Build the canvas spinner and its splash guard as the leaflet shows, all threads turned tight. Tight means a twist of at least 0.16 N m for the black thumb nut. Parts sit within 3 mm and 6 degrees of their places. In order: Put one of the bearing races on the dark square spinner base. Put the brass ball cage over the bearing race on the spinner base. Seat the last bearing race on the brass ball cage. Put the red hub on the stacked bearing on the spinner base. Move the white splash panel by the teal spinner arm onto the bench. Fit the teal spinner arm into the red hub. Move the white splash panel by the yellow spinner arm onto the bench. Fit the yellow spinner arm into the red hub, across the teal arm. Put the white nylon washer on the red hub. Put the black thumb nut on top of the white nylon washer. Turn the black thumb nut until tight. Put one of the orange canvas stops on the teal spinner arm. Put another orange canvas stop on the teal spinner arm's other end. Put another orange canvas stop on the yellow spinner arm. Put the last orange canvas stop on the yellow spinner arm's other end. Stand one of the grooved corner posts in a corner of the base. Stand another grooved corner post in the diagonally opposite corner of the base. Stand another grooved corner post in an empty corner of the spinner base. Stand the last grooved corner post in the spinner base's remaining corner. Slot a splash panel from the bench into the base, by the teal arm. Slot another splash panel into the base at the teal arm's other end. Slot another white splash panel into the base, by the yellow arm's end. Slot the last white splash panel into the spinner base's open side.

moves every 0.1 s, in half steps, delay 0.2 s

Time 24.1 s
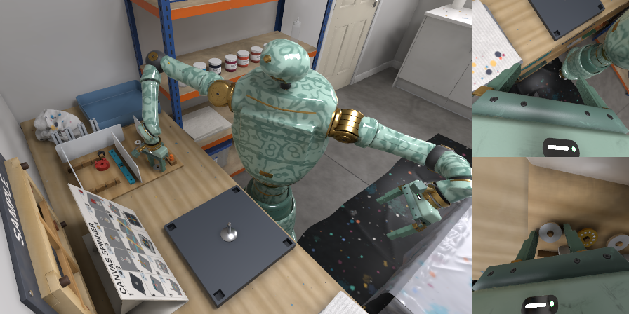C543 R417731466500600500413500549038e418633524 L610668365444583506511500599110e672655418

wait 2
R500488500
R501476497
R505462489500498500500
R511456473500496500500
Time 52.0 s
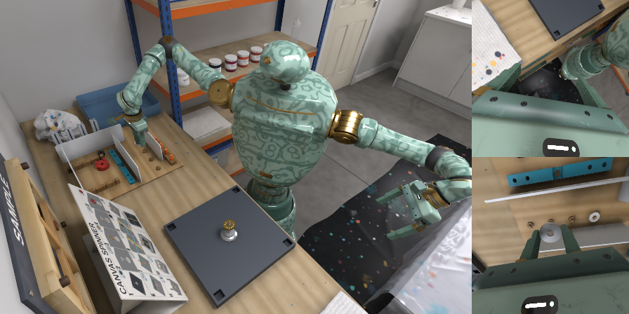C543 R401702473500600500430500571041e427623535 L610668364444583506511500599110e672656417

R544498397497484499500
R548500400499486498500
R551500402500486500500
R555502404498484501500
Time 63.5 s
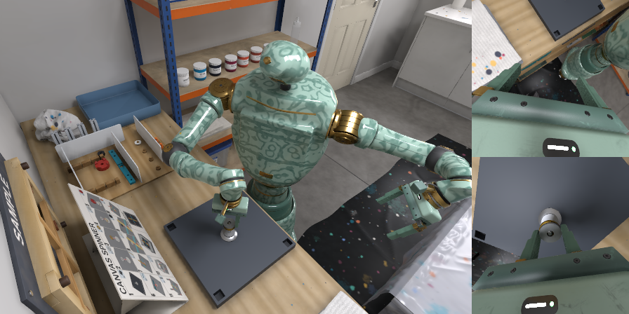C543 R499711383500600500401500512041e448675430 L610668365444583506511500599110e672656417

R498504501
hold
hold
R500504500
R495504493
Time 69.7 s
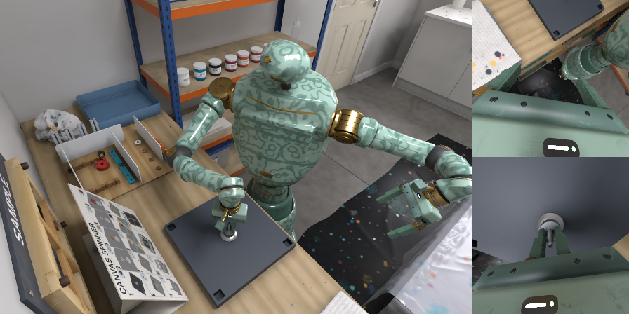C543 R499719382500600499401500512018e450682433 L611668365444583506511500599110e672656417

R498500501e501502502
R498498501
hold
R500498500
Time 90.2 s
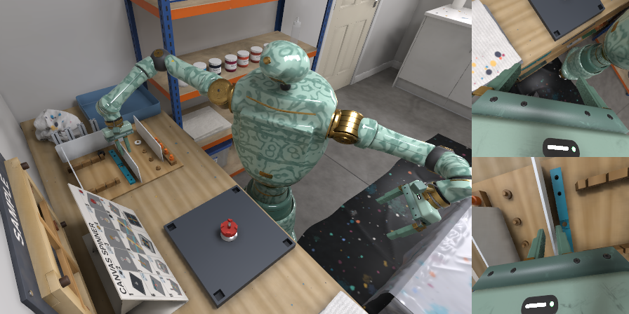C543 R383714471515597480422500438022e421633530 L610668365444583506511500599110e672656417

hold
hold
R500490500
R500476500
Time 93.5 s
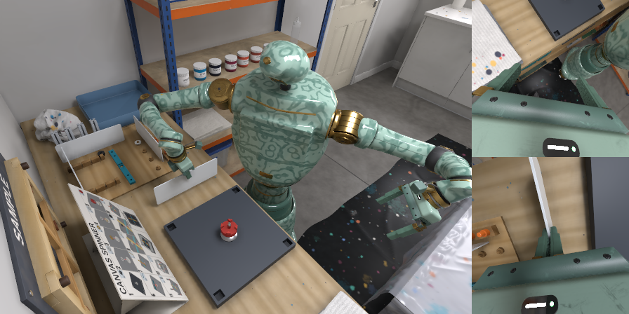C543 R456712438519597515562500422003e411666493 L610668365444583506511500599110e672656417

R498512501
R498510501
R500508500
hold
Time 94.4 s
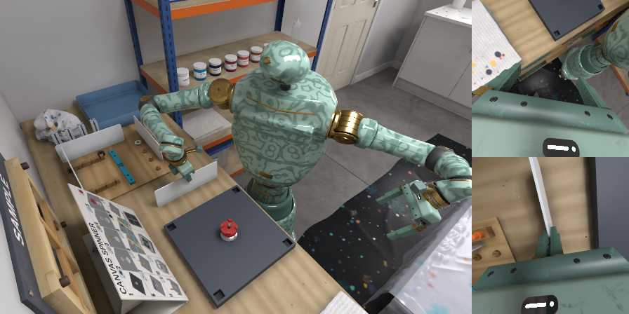C543 R456716438519597515562500422003e412667493 L610668365444583506511500599110e672656417

hold
hold
R500498500
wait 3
R500500500500500500510
R500500500500500500505
hold
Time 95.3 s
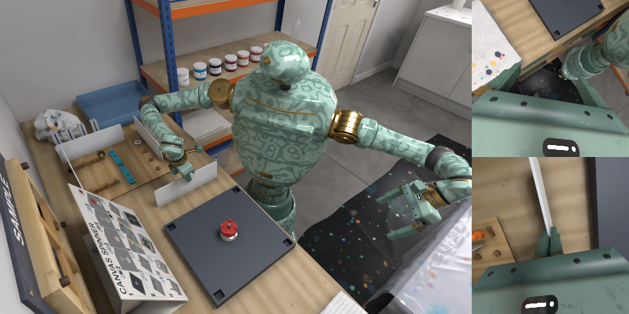C543 R456716438519597515562500421003e412667493 L610668365444583506511500599110e672656417

hold
hold
hold
hold
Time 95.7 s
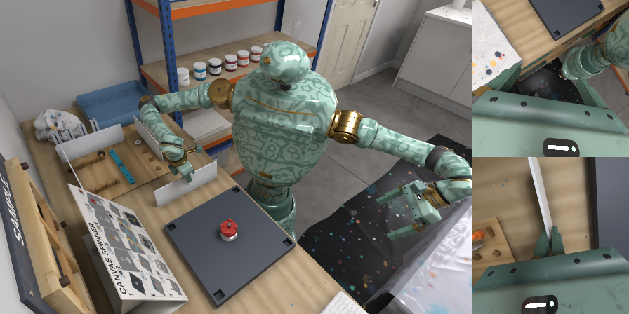C543 R456716438519597515562500422007e412667493 L610668365444583506511500599110e672656417

hold
hold
hold
R499500503500500500517
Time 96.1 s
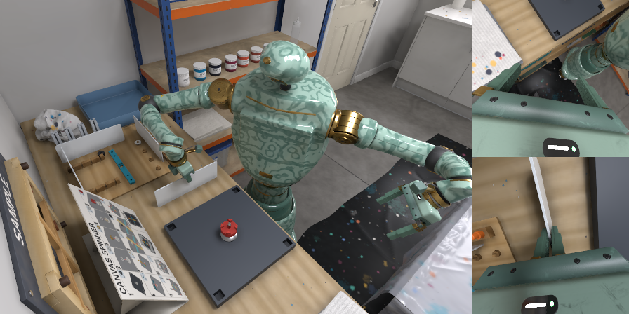C543 R456716438519597515562500422007e412667493 L610668365444583506511500599110e672656417

hold
hold
R500498500
hold
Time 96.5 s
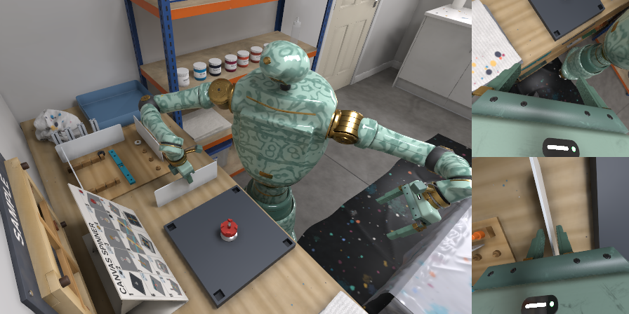C543 R456716438519597515562500422024e412667494 L610668365444583506511500599110e672656417

hold
hold
hold
R501492502500500500516
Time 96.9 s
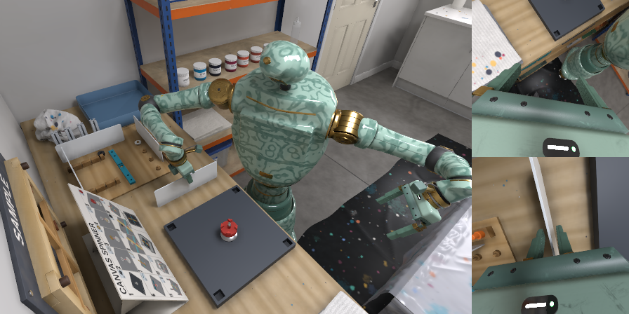C543 R456716438519597515562500421024e412667494 L610668365444583506511500599110e672656417

R501480502
R500462500
R496450501500504500500
R474452508498516501500
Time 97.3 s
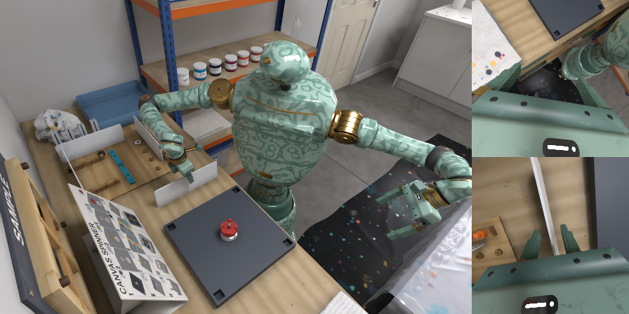C543 R456713438519597515562500422040e412666493 L610668365444583506511500599110e672656417

R450464515498532504500
R429484520497544507500
R417502520497552507500
R414516523497554507500
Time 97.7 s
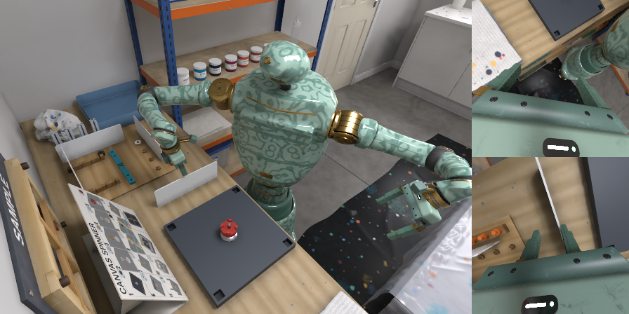C543 R449704440519598510548500412040e410659499 L610668365444583506511500599110e672656417

R412522524497554509500
R410524525500556510500
R410524525500556510500
R410524525501554512500
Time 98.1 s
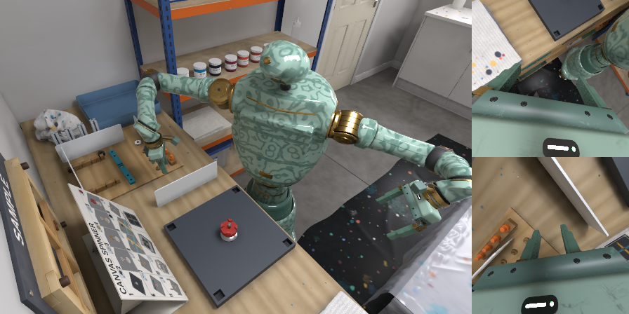C543 R430708445516599501510500400040e413649514 L610668365444583506511500599110e672656417

R410524525502554511500
R410524525503554508500
R412524527503554508500
R413524526504554509500
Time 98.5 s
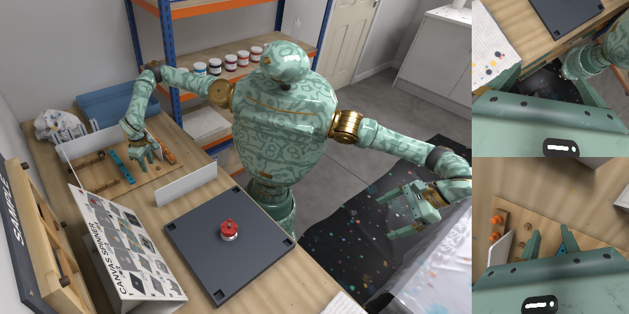C543 R410714450509600497469500405040e415642521 L610668365444583506511500599110e672656417

R418522525506552508500
R430520521505544507500
R442516518505536507500
R456512513503528505500
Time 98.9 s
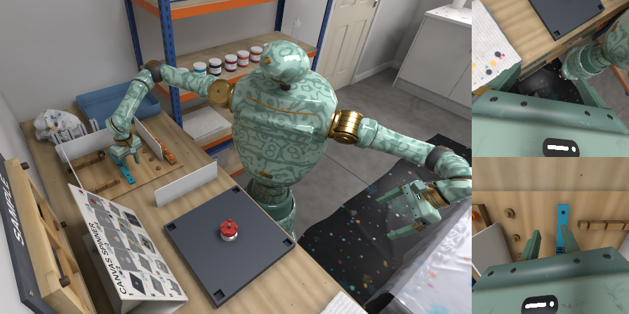C543 R392719456503600498435501424040e415642521 L610668365444583506511500599110e672656417

R468508510502520503500
R483504504
R496500501501502502500
hold
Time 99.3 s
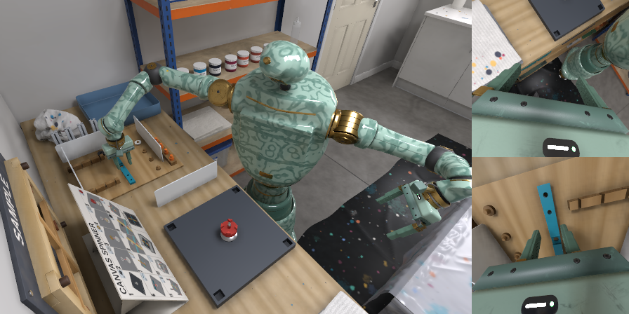C543 R383721458501600500422500438040e415644520 L610668365444583506511500599110e672656417

R501500502
hold
hold
R500508500
R499518498
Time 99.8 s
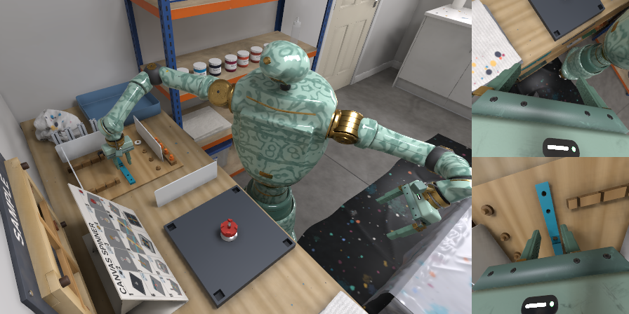C543 R383721458500600500422500438040e414644520 L610668365444583506511500599110e672656417

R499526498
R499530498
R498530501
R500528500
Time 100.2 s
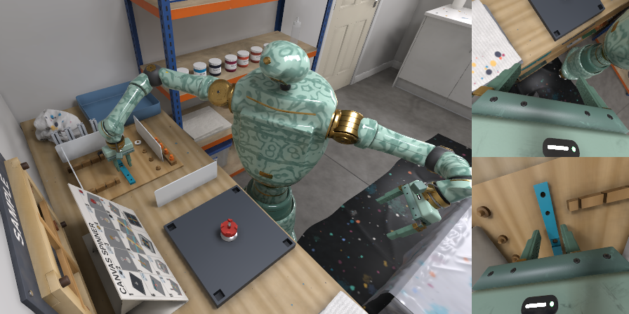C543 R383725458500600500422500438040e414646519 L610668365444583506511500599110e672656417

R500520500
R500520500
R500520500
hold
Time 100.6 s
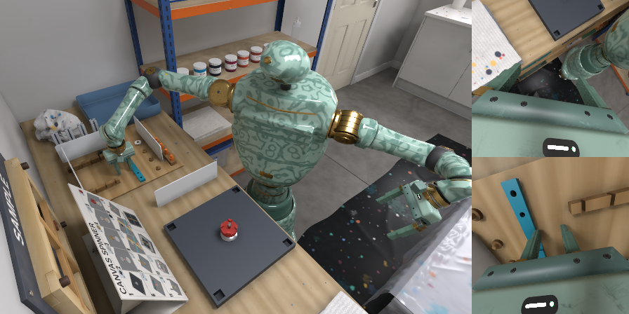C543 R383729458500600500422500438040e414648517 L611668365444582506511500599110e672656417

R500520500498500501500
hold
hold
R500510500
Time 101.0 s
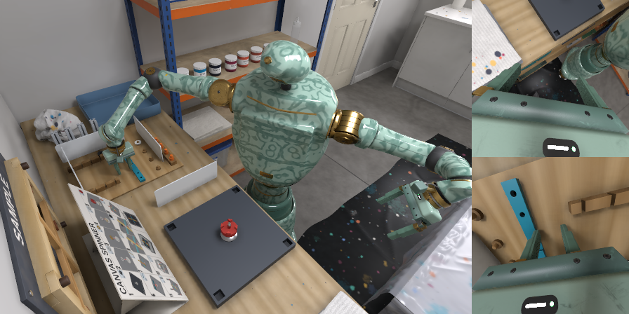C543 R383729458501600501422501438040e413648517 L611668365444582506511500599110e672656417

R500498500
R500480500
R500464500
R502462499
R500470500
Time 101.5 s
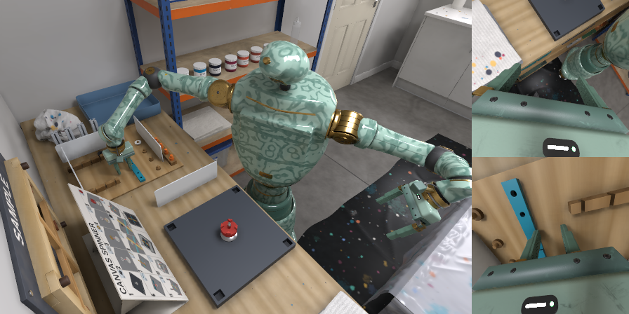C543 R382728458501600500422501438040e414647518 L610668365444583506511500599110e672656417

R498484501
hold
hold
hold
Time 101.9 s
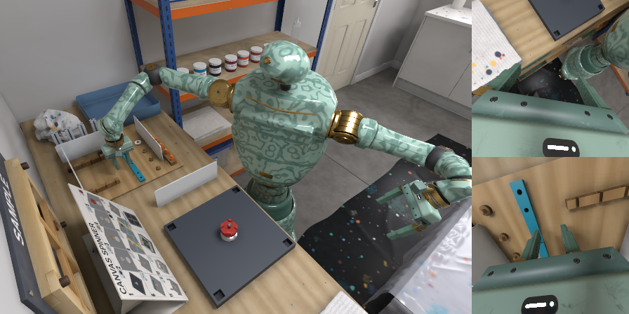C543 R383722458500600500422500438040e414644519 L610668365444583506511500599110e672656417

hold
R509502503
R520506508
R528510512
R532512515
R533518513e505492511
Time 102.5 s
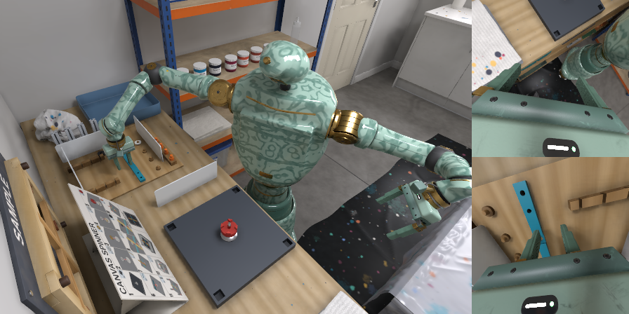C543 R385722459500600500422500438040e415643520 L610668365444583506511500599110e672656417

R532524515e504500509
R520526508500502500500
R509528503
R503524501
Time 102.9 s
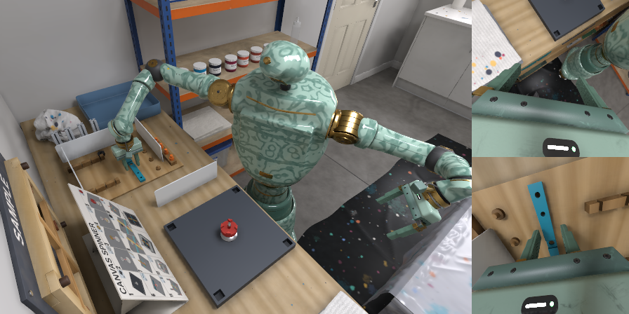C543 R391726462500600500422500438040e416641523 L610668365444583506511500599110e672656417

R500516500
R500508500
hold
hold
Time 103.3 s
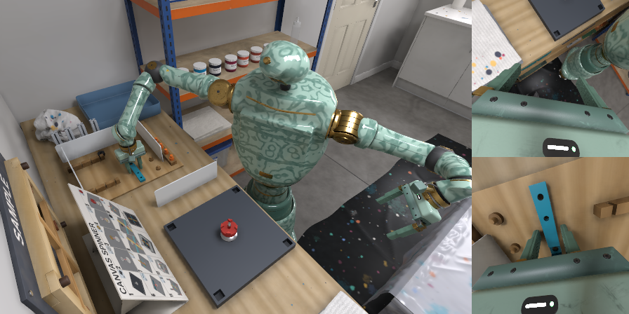C543 R392731462500600500421500439040e415643522 L610668365444583506511500599110e672656417

hold
R499498503500500500476
hold
R500500500
hold
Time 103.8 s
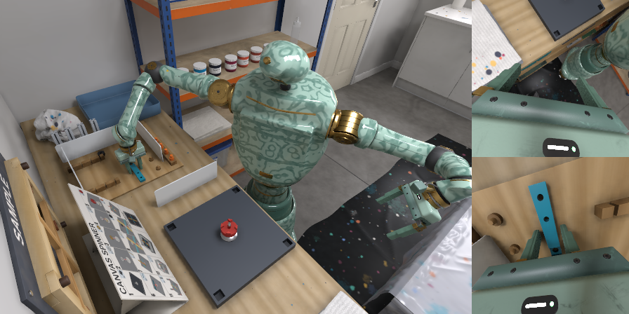C543 R392732462500600500421500439026e415643522 L610668365444583506511500599110e672656417

hold
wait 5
R502490499
R505478497
R514464488
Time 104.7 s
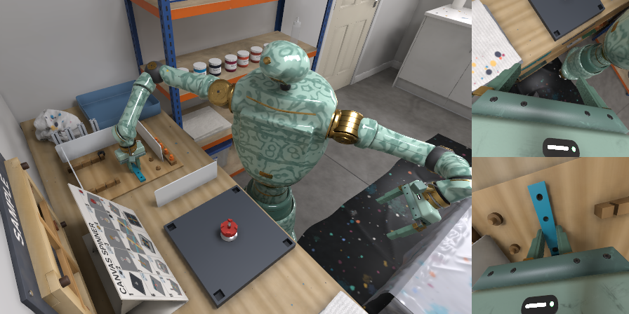C543 R393731462500600500421500439023e415643522 L610668365444583506511500599110e672656417

R524454479
R541450465
R558448453
R566444445
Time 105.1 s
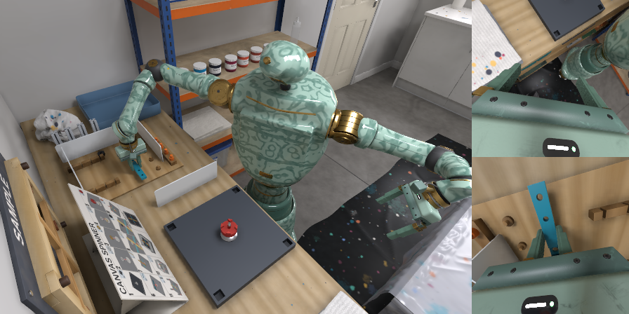C543 R396723458500600500421500439023e416641522 L610668365444583506511500599110e672656417

R570440440
R572440439
R574444437
R577460432
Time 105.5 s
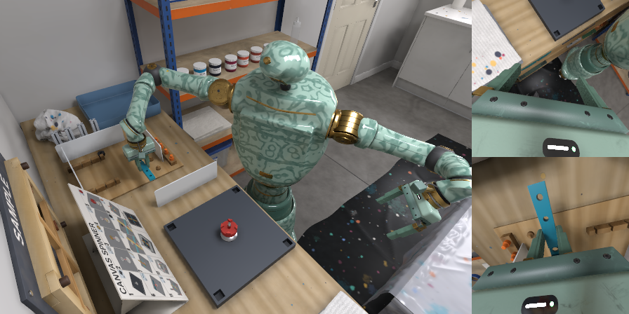C543 R413709444500600500421500439023e413647516 L610668365444583506511500599110e672656417

R582478429498500501500
R586490427
R586496427
R586498427499500498500
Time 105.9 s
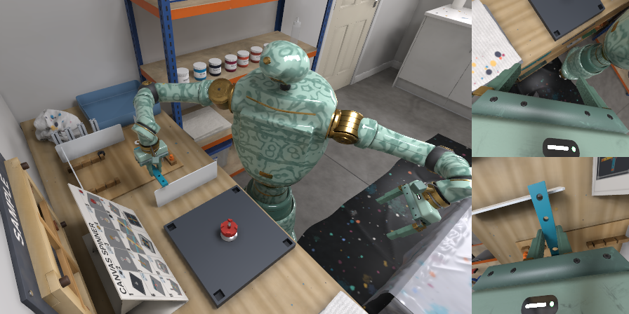C543 R428704432500600500421500438023e411657504 L610668365444583506511500599110e672656417

R587498428
R588498427
R587498428
R586496427
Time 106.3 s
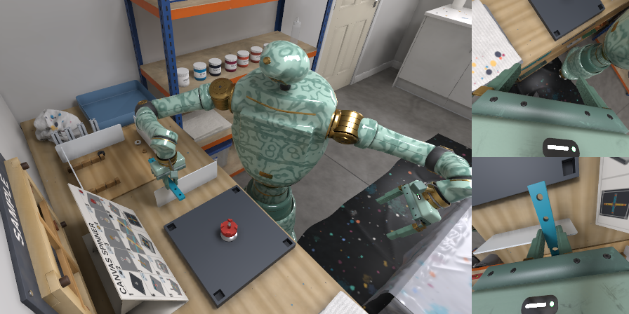C543 R446703416500600500421500438023e412665481 L610668365444583506511500599110e672656417

R587496428
R587498428
R587498428e560506408
R586498427
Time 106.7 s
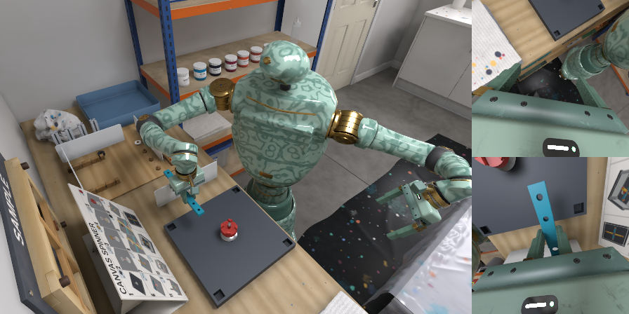C543 R467703398500600500421500438023e423666452 L610668364444583506511500599110e672656417

R587498428
R585498430
R580498433e578504437
R569498441
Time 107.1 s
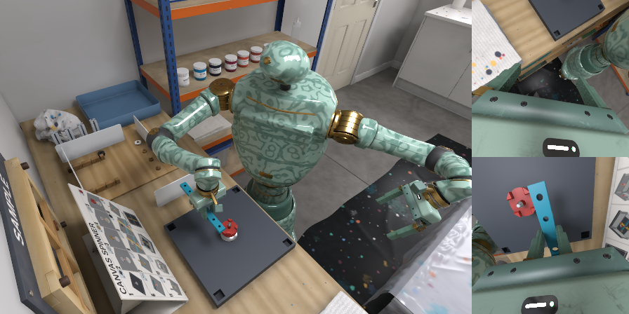C543 R483703384499600501421500438023e434665438 L610668364444583506511500599110e672656417

R558500450
R543498463
R531500474
R515500487
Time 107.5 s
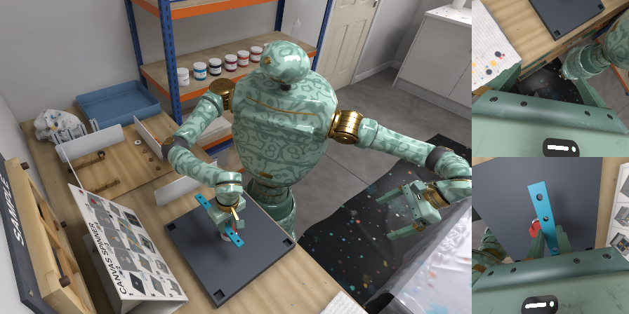C543 R498702371499600500421500438023e452664424 L610668364444583506511500599110e672656417

hold
hold
hold
hold
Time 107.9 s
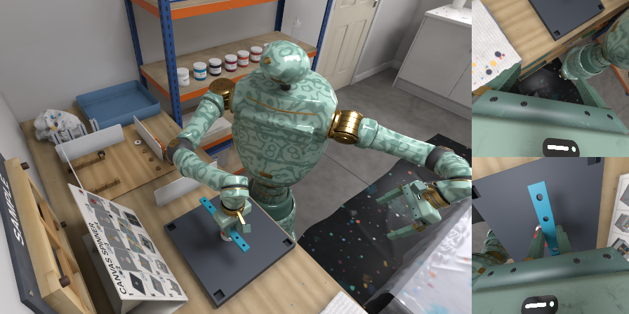C543 R500702369500600500421500438023e455664423 L610668364444583506511500599110e672656417

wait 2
R506502505
R515506511
R522508519502502499500
R524512520
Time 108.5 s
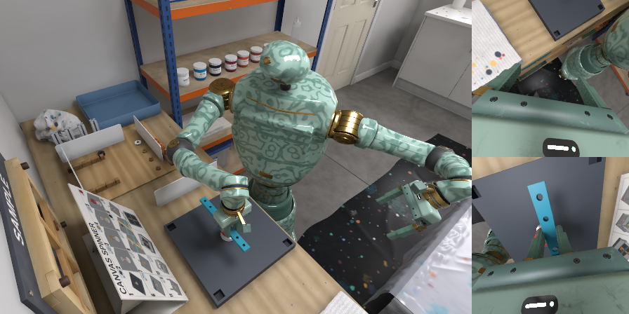C543 R501703370500600500421500438023e454665423 L610668364444583506511500599110e672656417

R517520515
R510524508e506526505
R503524505
R501522502
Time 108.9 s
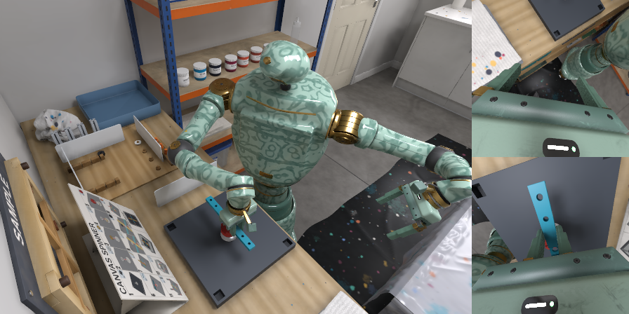C543 R505707373500600500421501439023e456668423 L610668364444583506511500599110e672656417

R500518500
R501512502
hold
R498502501
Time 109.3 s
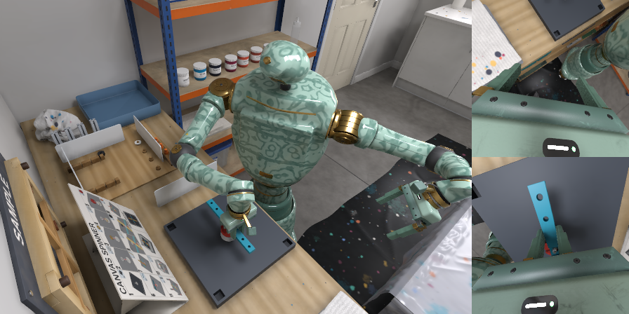C543 R506711373501600501421501439023e456671424 L610668365444583506511500599110e672656417

hold
hold
R500506500
R500512500
R500514500
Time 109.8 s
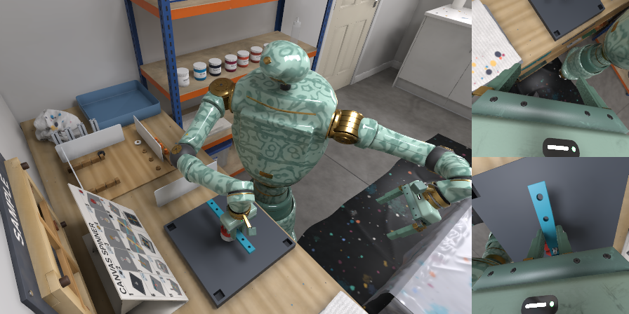C543 R506712374501600501421501439023e456672424 L610668365444583506511500599110e672656417

R500510500
hold
R500500500500498500500
hold
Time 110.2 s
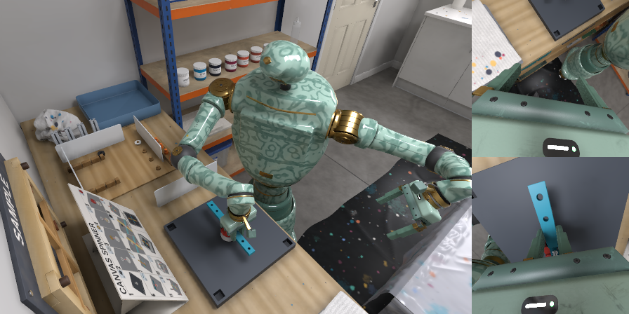C543 R506714373500600501421501439023e457674425 L610668365444583506511500599110e672656417

hold
R500500500498498501517
hold
hold
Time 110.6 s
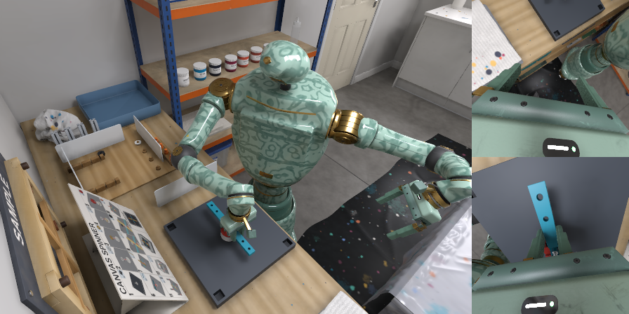C543 R506715374501600501421501439023e457674425 L610668365444583506511500599110e672656417

hold
R501498502
hold
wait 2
R500488500
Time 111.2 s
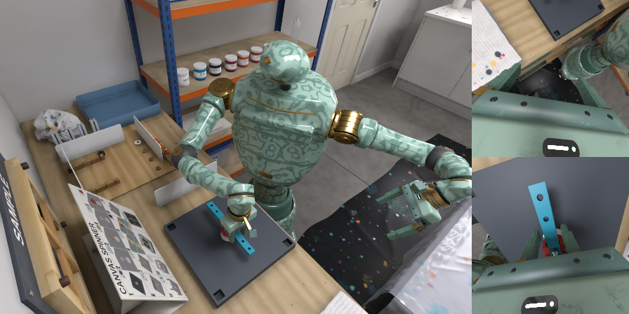C543 R506715373500600500421500438040e457674425 L610668364444583506511500599110e672656417

R498476501
R492464506500502500500
R480456514500506500500
R459458528500512500500
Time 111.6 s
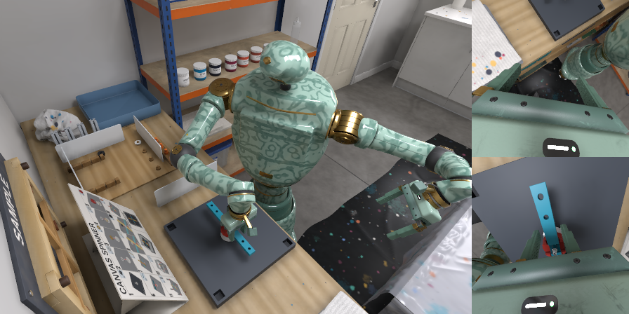C543 R506711374500600500421500438040e456672424 L610668364444583506511500599110e672656417

R437468543500518500500e431478533
R421480554502522499500e420488550
R413490560502526499500e416490562
R410496564502528499500e418490571
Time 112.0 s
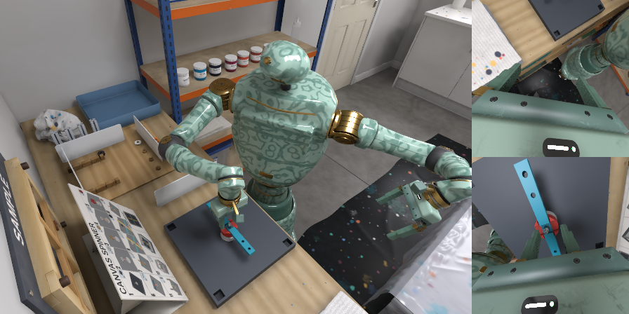C543 R496703380500600499415500447040e446666428 L610668365444583506511500599110e672656417

R409498565503528501500e421494579
R409498565501526502500
R409498565501526502500
R410498567503526501500
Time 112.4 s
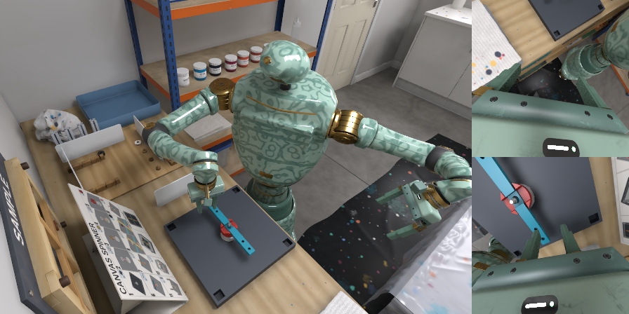C543 R477702394501600500407500464040e429664442 L610668365444583506511500599110e672656417

R411498568502528499500
R413498567500528500500e456492603
R413498567501528502500e465492601
R412498570503526501500
